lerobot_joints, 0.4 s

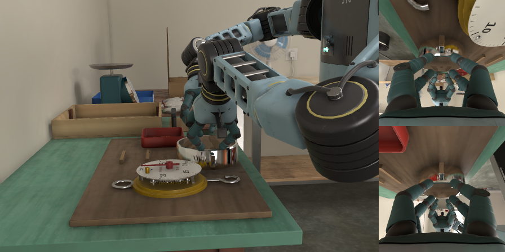R joints 98 85 -114 123 -63 55 23, 368 -209 82, -1 62 -79, -100 -1 0, 30, tips 19 -23 131, 19 23 131, -19 23 131, -19 -23 131. L joints 50 31 -66 119 -111 69 76, 366 -62 83, 1 -61 -79, 100 1 0, 29, tips 19 23 131, 19 -23 131, -19 -23 131, -19 23 131. Torso joints 653. Base. Camera 472 781 290, -7 -98 -21, -100 7 -2
{"right_j1.pos": 97.8, "right_j2.pos": 85.0, "right_j3.pos": -114.4, "right_j4.pos": 123.0, "right_j5.pos": -62.8, "right_j6.pos": 55.4, "right_j7.pos": 22.8, "right_grip.pos": 27, "right_thumb_x.pos": 18.5, "right_thumb_y.pos": -23.3, "right_thumb_z.pos": 131.1, "right_index_x.pos": 18.6, "right_index_y.pos": 23.0, "right_index_z.pos": 131.0, "right_middle_x.pos": -18.6, "right_middle_y.pos": 23.2, "right_middle_z.pos": 131.0, "right_ring_x.pos": -18.6, "right_ring_y.pos": -22.7, "right_ring_z.pos": 131.2, "left_j1.pos": 49.9, "left_j2.pos": 31.4, "left_j3.pos": -66.2, "left_j4.pos": 118.7, "left_j5.pos": -111.2, "left_j6.pos": 68.5, "left_j7.pos": 76.3, "left_grip.pos": 26, "left_thumb_x.pos": 18.6, "left_thumb_y.pos": 22.8, "left_thumb_z.pos": 131.1, "left_index_x.pos": 18.6, "left_index_y.pos": -22.7, "left_index_z.pos": 130.7, "left_middle_x.pos": -18.6, "left_middle_y.pos": -23.2, "left_middle_z.pos": 130.7, "left_ring_x.pos": -18.6, "left_ring_y.pos": 22.7, "left_ring_z.pos": 130.8, "t1.pos": 652.8, "forward.pos": 0.0, "left.pos": 0.0, "turn_left.pos": 0.0}

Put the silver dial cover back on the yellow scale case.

{"right_j1.pos": 95.3, "right_j2.pos": 82.8, "right_j3.pos": -115.6, "right_j4.pos": 121.3, "right_j5.pos": -63.6, "right_j6.pos": 52.7, "right_j7.pos": 20.9, "right_grip.pos": 13, "right_thumb_x.pos": 18.5, "right_thumb_y.pos": -14.2, "right_thumb_z.pos": 128.3, "right_index_x.pos": 18.6, "right_index_y.pos": 10.5, "right_index_z.pos": 127.3, "right_middle_x.pos": -18.6, "right_middle_y.pos": 10.8, "right_middle_z.pos": 127.2, "right_ring_x.pos": -18.6, "right_ring_y.pos": -9.7, "right_ring_z.pos": 127.5, "left_j1.pos": 47.4, "left_j2.pos": 32.2, "left_j3.pos": -67.7, "left_j4.pos": 118.0, "left_j5.pos": -114.0, "left_j6.pos": 65.5, "left_j7.pos": 75.0, "left_grip.pos": 12, "left_thumb_x.pos": 18.6, "left_thumb_y.pos": 12.7, "left_thumb_z.pos": 128.8, "left_index_x.pos": 18.6, "left_index_y.pos": -9.7, "left_index_z.pos": 127.5, "left_middle_x.pos": -18.6, "left_middle_y.pos": -10.2, "left_middle_z.pos": 127.5, "left_ring_x.pos": -18.6, "left_ring_y.pos": 9.3, "left_ring_z.pos": 127.6, "t1.pos": 652.8, "forward.pos": -0.2, "left.pos": -0.1, "turn_left.pos": 0.0}
